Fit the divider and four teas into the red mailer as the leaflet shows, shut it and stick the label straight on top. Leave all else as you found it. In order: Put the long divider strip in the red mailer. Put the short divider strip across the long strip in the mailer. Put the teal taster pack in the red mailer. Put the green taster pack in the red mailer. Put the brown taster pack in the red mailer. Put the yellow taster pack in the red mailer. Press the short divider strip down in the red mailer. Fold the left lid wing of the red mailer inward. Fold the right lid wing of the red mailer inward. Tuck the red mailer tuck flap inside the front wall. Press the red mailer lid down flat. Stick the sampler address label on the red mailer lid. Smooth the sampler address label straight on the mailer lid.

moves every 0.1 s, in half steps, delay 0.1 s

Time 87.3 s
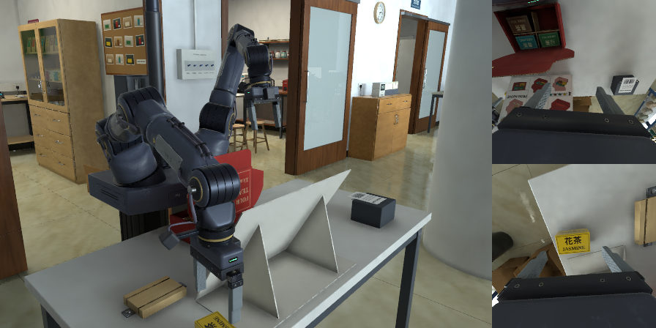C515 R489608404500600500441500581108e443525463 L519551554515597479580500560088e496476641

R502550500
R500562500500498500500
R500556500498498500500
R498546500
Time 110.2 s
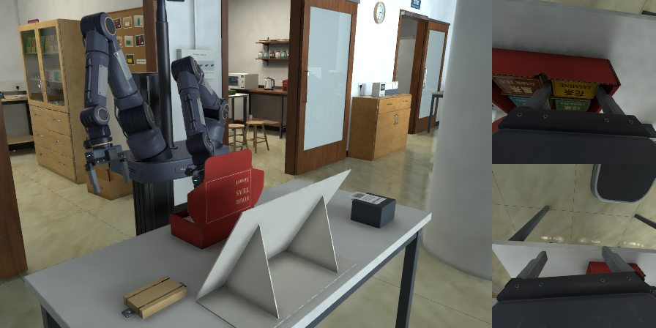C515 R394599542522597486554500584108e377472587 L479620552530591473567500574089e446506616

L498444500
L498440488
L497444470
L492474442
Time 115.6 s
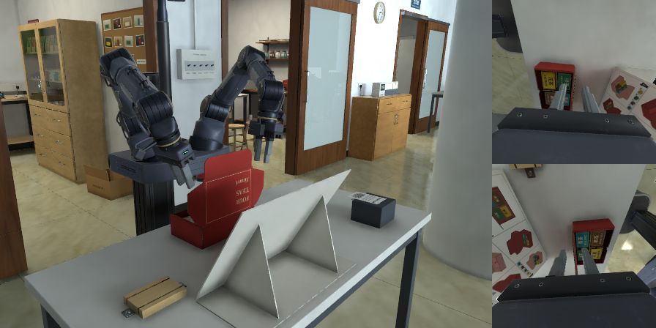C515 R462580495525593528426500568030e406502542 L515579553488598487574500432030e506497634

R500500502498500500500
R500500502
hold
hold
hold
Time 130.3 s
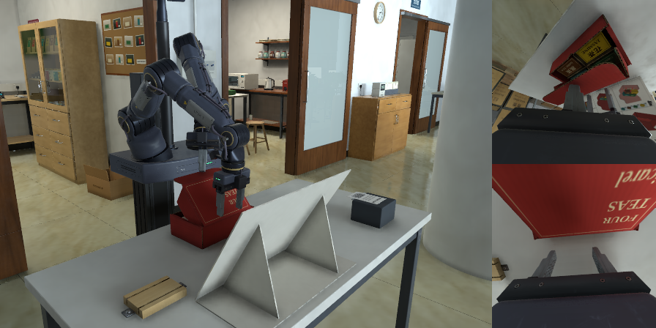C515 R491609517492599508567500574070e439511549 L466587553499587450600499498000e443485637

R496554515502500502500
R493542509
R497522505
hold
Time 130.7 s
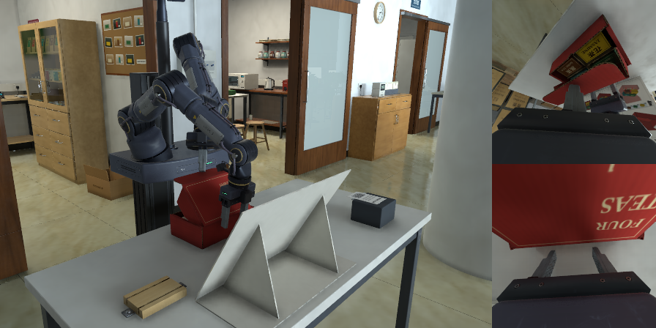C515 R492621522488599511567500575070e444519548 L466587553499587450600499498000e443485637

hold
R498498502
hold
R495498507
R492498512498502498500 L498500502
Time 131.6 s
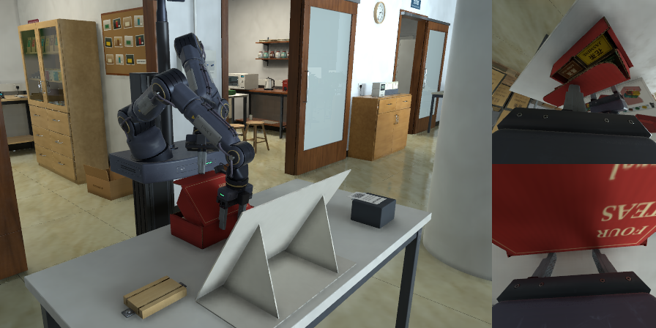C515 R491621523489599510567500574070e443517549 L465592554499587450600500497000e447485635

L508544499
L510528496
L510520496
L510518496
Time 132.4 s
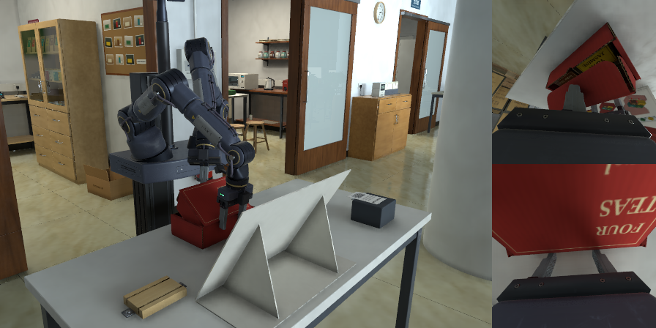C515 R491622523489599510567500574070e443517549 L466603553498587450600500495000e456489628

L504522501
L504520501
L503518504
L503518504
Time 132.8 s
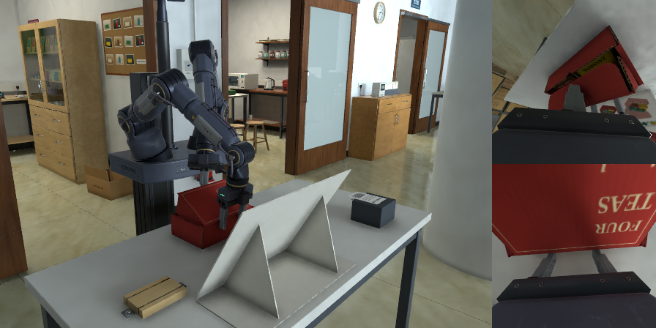C515 R491622523489599510567500574070e443517549 L466607553498587450600500495000e460491626

L501518504
L501518506
L499516506
L499514506
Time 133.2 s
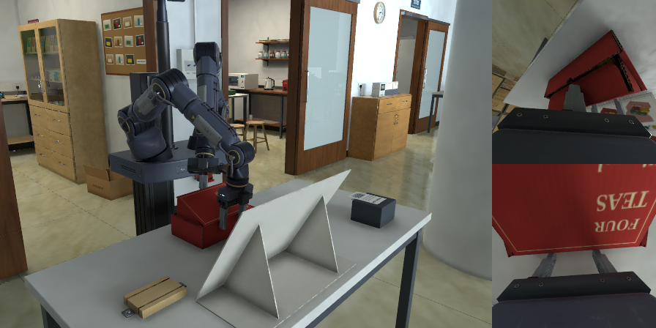C515 R491622523489599510567500574070e443517549 L465610554498587450600500496000e465492624

L501510504
hold
hold
hold
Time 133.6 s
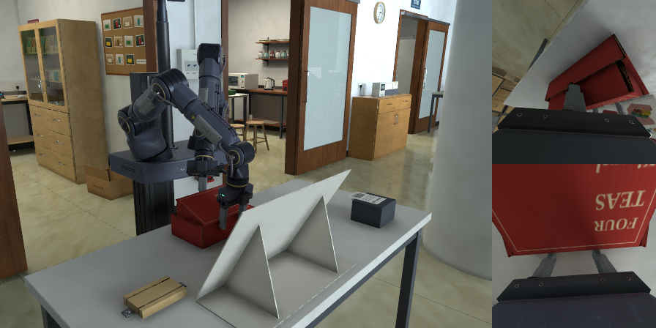C515 R491622523489599510567500574070e443517549 L465612554498587450600500496000e467493623

L492490513
L482476523
L483450519
R498498502 L495428505e392468546
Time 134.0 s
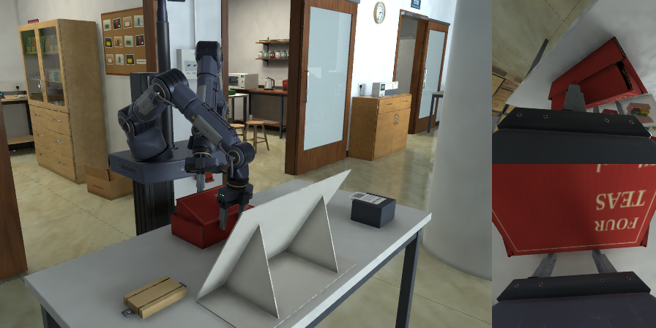C515 R491622523488599511567500574070e443517549 L462607557499587450600499496000e461489627

L521438480e415490526
L546462460e467512495
L556492456e508524472
R502494502 L547508464e521524468
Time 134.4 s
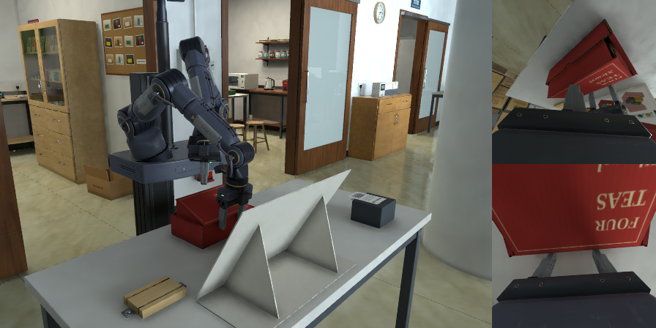C515 R491622523488599511567500574070e443517549 L468598551498587450600499496000e450488630

R504474499 L522524484500502500500e526520471
R506450497 L500536502e531516479
R507430495500502500500 L491540510e536512482
R509422494 L490542512e537514482
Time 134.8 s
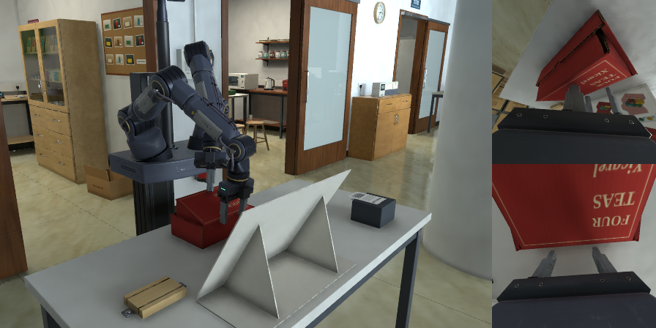C515 R492612522489599511568500574070e441513550 L472605548498587450600500495000e457493624

R510436496 L492540512e539516481
R508456497 L493536509e542516483
R504476499 L497530509e542516485
R500490502 L497524507e538514487
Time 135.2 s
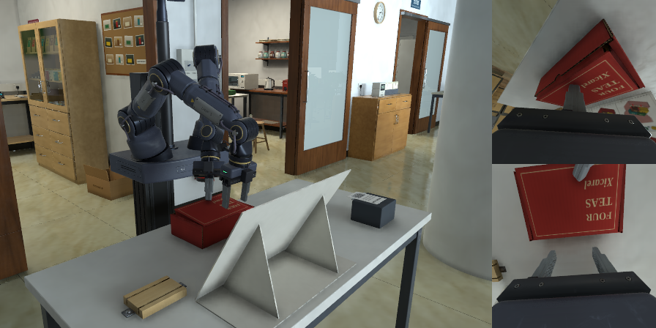C515 R494603521489599511568500574070e440510551 L471613549498587450600499495000e466496620

L499514504e523510492
Le508504497
Le500502498
Le500502498
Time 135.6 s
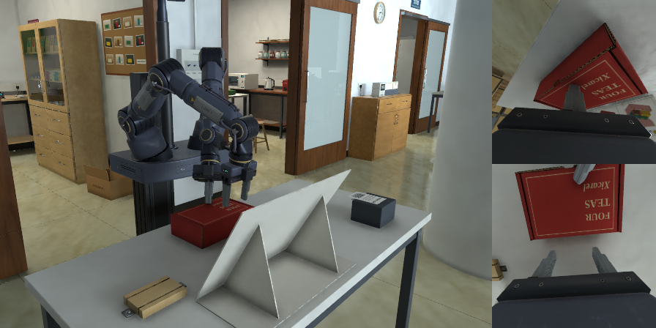C515 R494602521488599511568500574070e440510551 L470615550498587450600499495000e469497620

hold
hold
L498474502
L505450505498500502500
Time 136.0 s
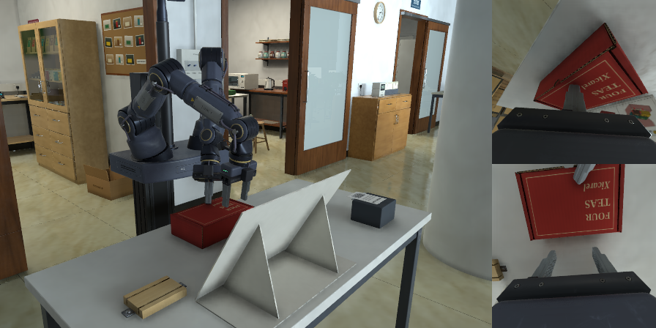C515 R494603521488599511568500574070e440510551 L470613550498587451600500495000e467496621

L528444511493490507500
L558456521490480512532
L571478523490478516500
L571494523490478516500
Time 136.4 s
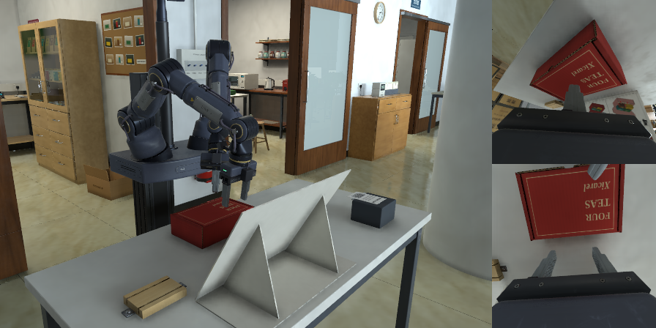C515 R494602521488599511568500574070e440510551 L478605552497584446600506504000e475490627

L573502524488476516500e664532548
L582502527485472521500e654544561
L598502530482468525500e649554579
L610506536483466529500e644568596
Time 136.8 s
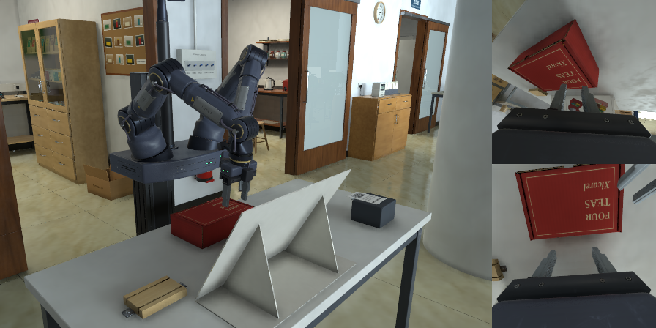C515 R494602521488599511568500574070e440510551 L499605558497577436594524525032e517498642

L611506536483468531500e630578608
L616506537481468534500e611586617
L616506537481468534500
L614508538482468536500
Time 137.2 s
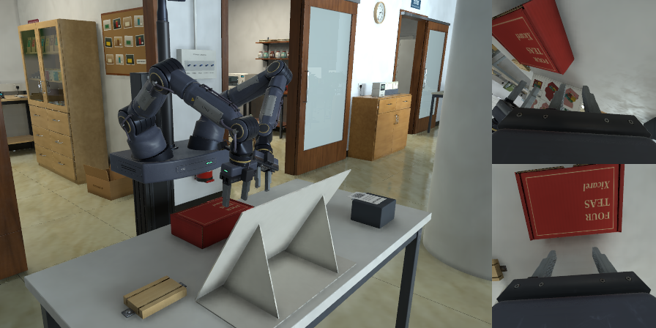C515 R494602521488599511568500574070e440509551 L520606565496569427579547540032e536511660

L611506536482470536500
L614506538482472537500
L614506538482474537500
L614506538482474539500
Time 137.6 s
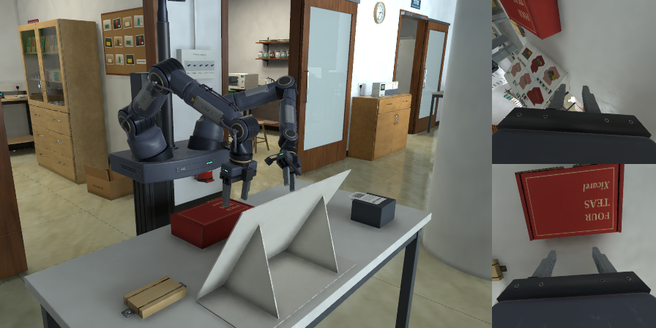C515 R494602521488599511568500574070e440509551 L548608574496556417549573547032e548530687

L611504536482476539500
L611504534480478540500
L611504536481478542500
L612504538483480541500e505536495
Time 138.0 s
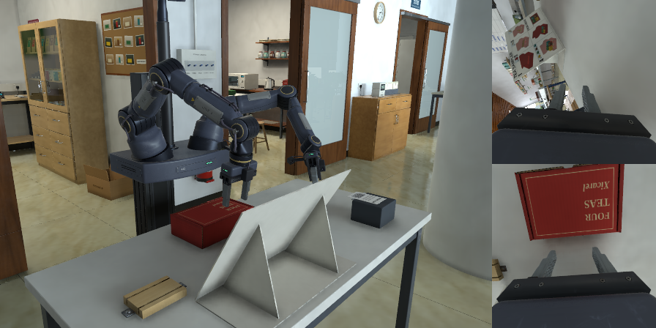C515 R494602521488599511568500574070e440510551 L570609580496544410520588542032e549537693

L611502536483482541500
L603502533482484539500
L597504533484486539500
L573502524489490530500
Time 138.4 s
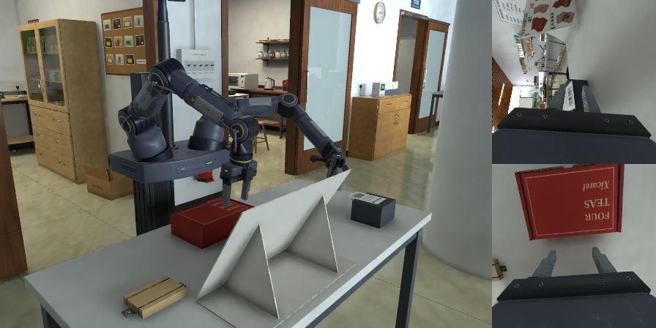C515 R494602521488599511568500574070e440510551 L596610589495530405483594530032e550549689

L551500516491494520500
L526498508495496509500
L509498505
hold
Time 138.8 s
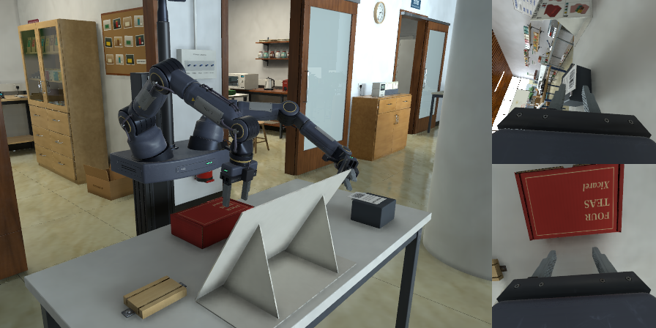C515 R494602521488599511568500574070e440509551 L603611591496526403473593526032e550555686

hold
L498496500500500500500
hold
hold
hold
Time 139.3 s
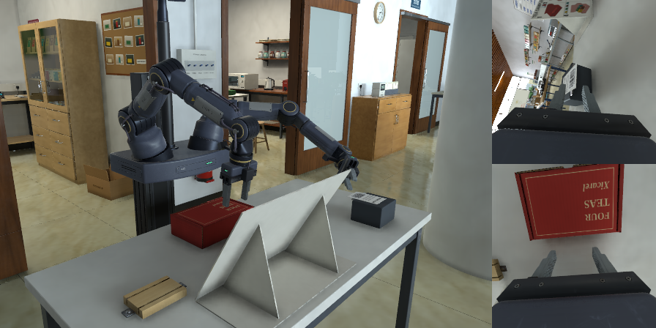C515 R494602521488599511568500574070e440510551 L604611591496526403473593526032e550555686

hold
L496498499
hold
L496498499
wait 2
L498504478
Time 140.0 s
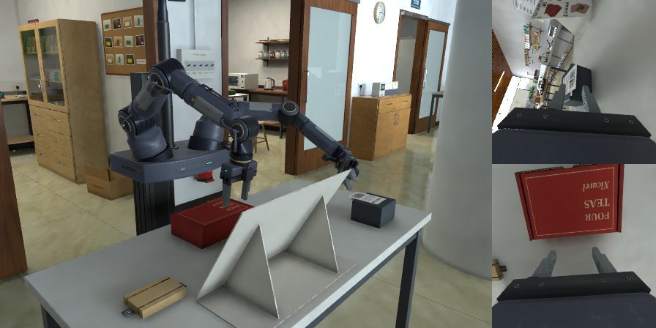C515 R494602521488599511568500574070e440510551 L603611591496526403473593526032e550555686

L499510458
L496512450
L496510454
L495508458
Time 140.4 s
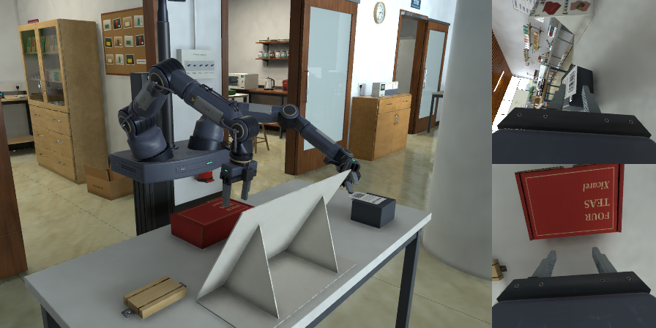C515 R494602521488599511568500574070e440510551 L603613582495526403473593526032e549560677

L496506464
L496504478
hold
hold
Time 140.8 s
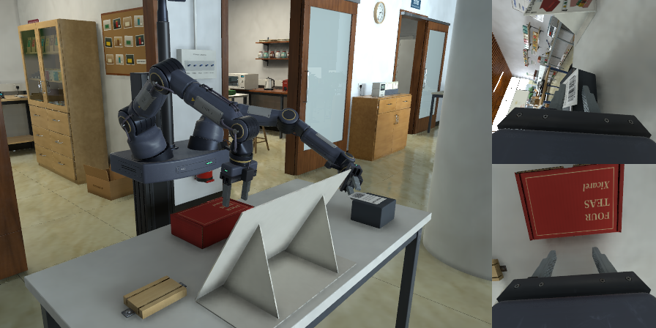C515 R494602521488599511568500574070e440509551 L603615576495526403473593526032e549562672

L498496502498498500468
hold
L498498500500500500500
L496498501
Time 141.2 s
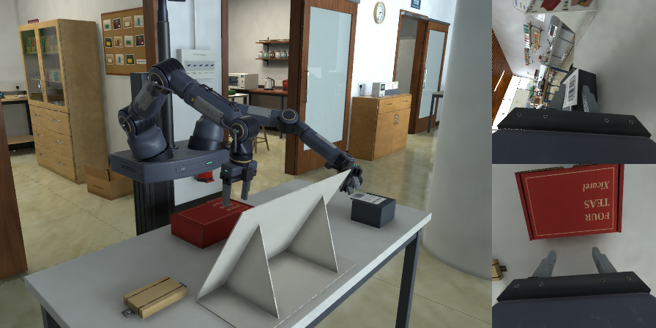C515 R494602521488599511568500574070e440509551 L603615576496525403473593525021e549562672

hold
hold
hold
hold
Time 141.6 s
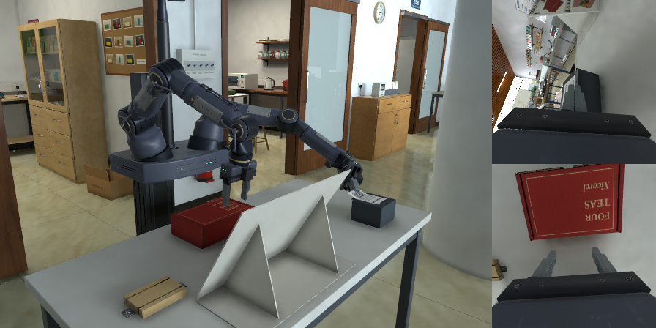C515 R494602521488599511568500574070e440510551 L603613576496523403474594524000e549562672

R480478499497478494460 L494488503
R459456499496456487460 L494460503
R443436499493438483460 L494428503
R437432498491430483500 L488412502504500499500
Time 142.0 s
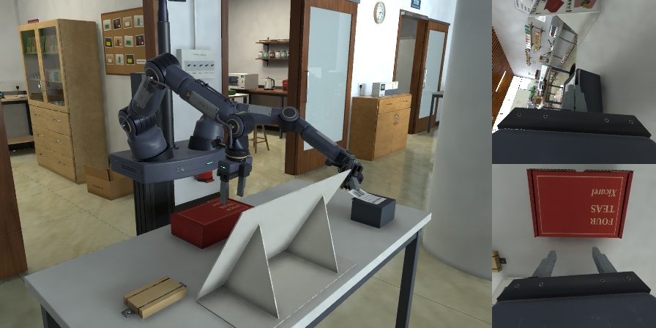C515 R489597520493600506550498586070e429499552 L603608576496525403473593525000e550554675

R449444498492442489500 L464410492515500495500
R465462500495460493500 L432414483525500490500
R482480499497478496500 L414418480530500485500
L405424479530500485500
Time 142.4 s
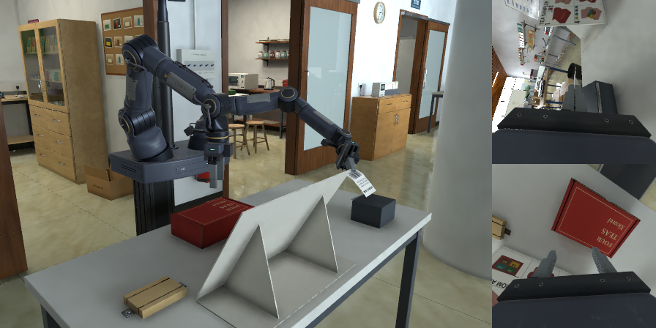C515 R479586520500600499514501599063e418491555 L594589574498537407478590536000e547527680

R496498501500500500460 L401428476530502487500
R498498500500500500460 L396432475528502487500
R498498500500500500470 L392436475524502488500
L388444474522502488500
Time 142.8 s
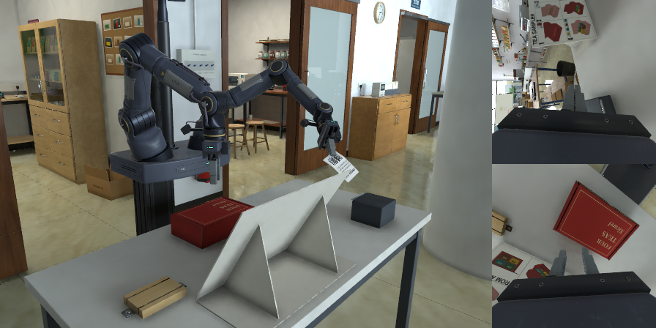C515 R479586520500600499512501599030e418491555 L572574568502556417487582555000e532500675

L388454474519500491500
L382458471513500492500
L379470469509502494500
L379482467505502495500
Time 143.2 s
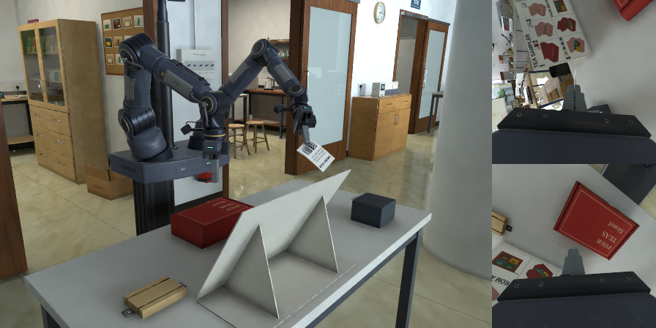C515 R479586520500600500512501599000e418491555 L547564562506565424493576564000e515484667

L379494467
L375502466496502499500
L375514466490502502500
L381526467488500504500
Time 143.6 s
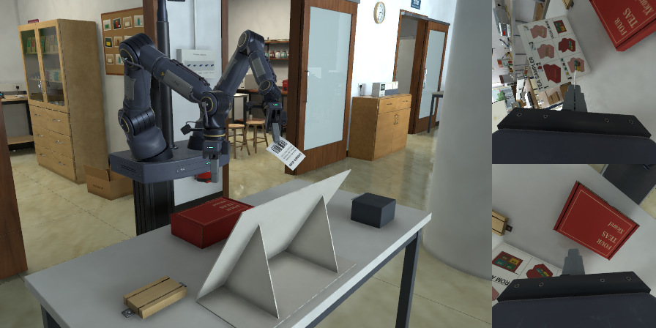C515 R479586520500600500513500599000e418491555 L524563555507565424495576565000e506480662

L381538467485502505500
L383544467479502506500
L391552467475500506500
L391556467471500509500
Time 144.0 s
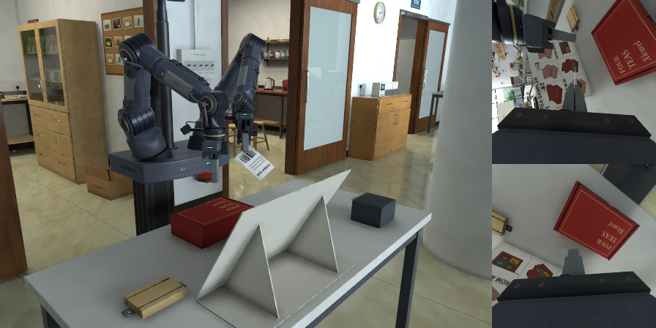C515 R479586520500600499513501599000e418491555 L496573547504554416492584554000e513490649

L396560471467500510500e540614402
L402564472465500510500e523628397
L409566475465500510500e506636400
L423560478469500509500
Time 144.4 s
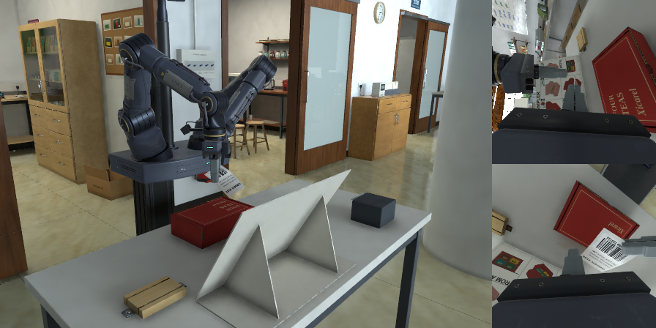C515 R479586520500600499513501599000e418491555 L474587540501533406486593533000e518517627

L441546488477500508500
L463530494483500505500
L483514497
L494504501
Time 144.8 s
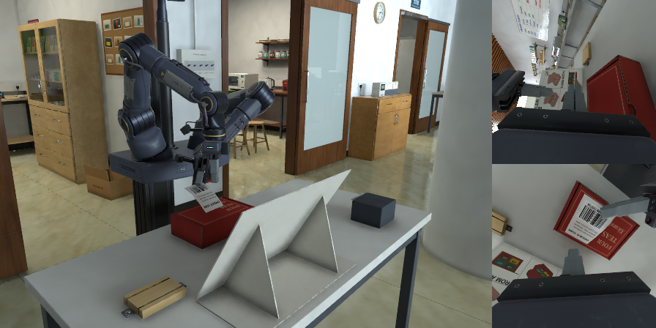C515 R479586520500600499513501599000e418491555 L463596537500518402481597518000e515533618

hold
hold
hold
hold
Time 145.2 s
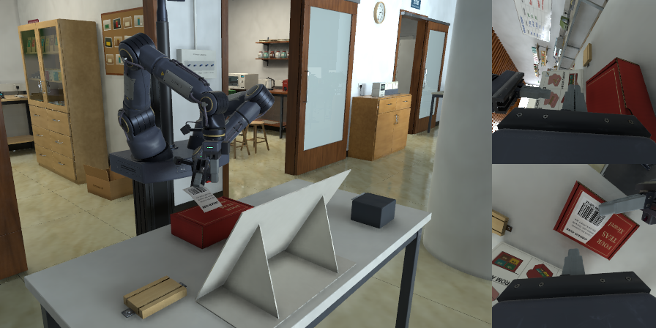C515 R479586520500600500513500599000e418491555 L462596537500518402481597517000e515533618

hold
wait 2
L503500504
hold
hold
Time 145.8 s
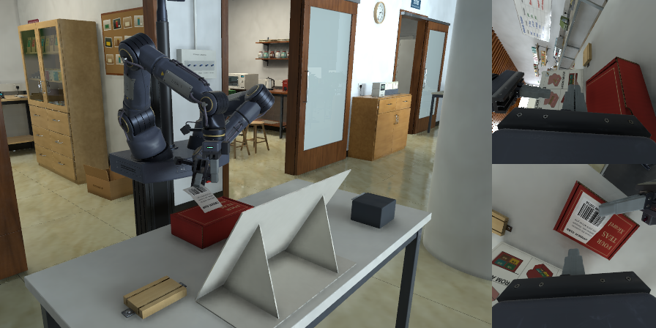C515 R479586520500600500513500599000e418491555 L463596537500518402481597518000e515533618

hold
L499518506
L499536508498502500500
L499542506
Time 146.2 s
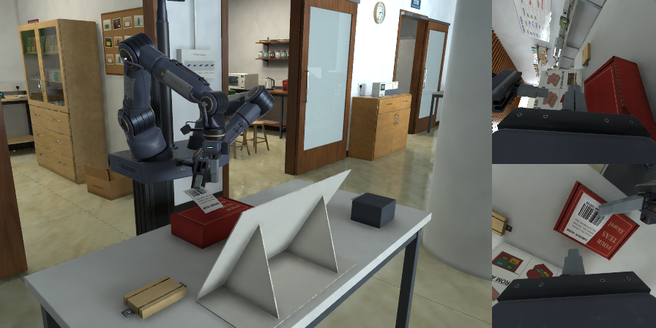C515 R479586520500600500513500599000e418491555 L463599537500518402481597518000e515534618

L497538507
L495536507
L495532507
L495528507
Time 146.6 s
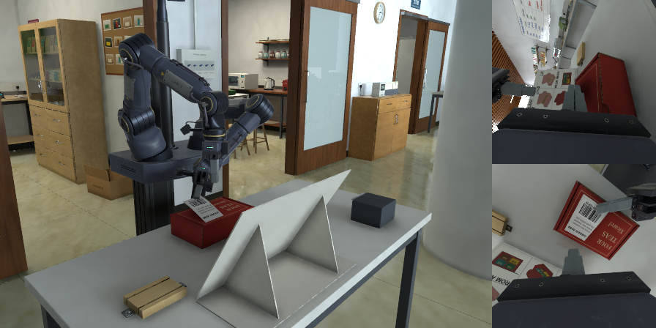C515 R479586520500600500513500599000e418491555 L462608538499517401481597517000e514543616

L495524507500500500513
L497510505
L499498504
hold
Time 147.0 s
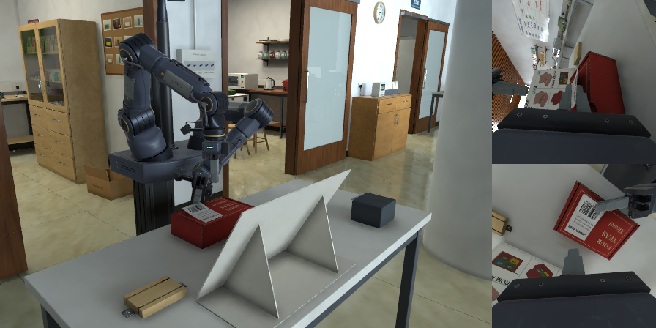C515 R479586520500600500513500599000e418491555 L461611539499517401481597517013e514546615

L498496502
hold
hold
hold
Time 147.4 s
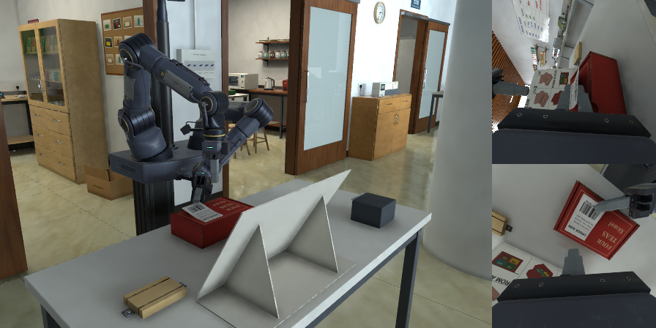C515 R479586520500600500513500599000e418491555 L461611539499517401481597517013e514546615

hold
hold
hold
R495522507 L501494528
